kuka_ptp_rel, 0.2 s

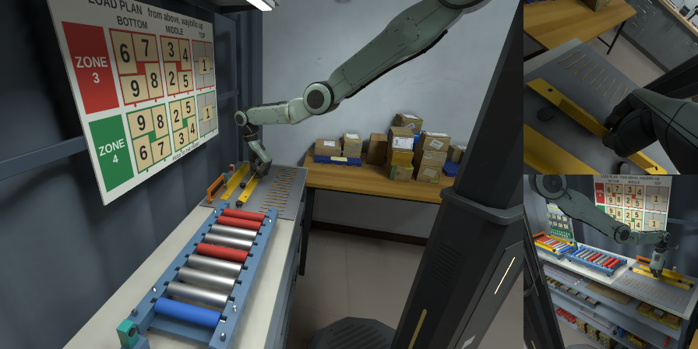R joints -29 43 36 -7 -95 157, 628 259 910, 21 26 -94, -59 -74 -34, 0, tips 19 47 147, 30 64 150, 7 64 149, -13 50 69. Torso joints 828. Base. Camera -343 676 1385, 83 -38 -41, -41 -91 2

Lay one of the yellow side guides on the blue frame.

PTP_REL {A1 -0.96, A2 -2.56, A3 8.08, A4 -2.22, A5 -5.17, A6 -5.69}
SET_ring({ring_x 0.0, ring_y 0.8, ring_z -1.6})
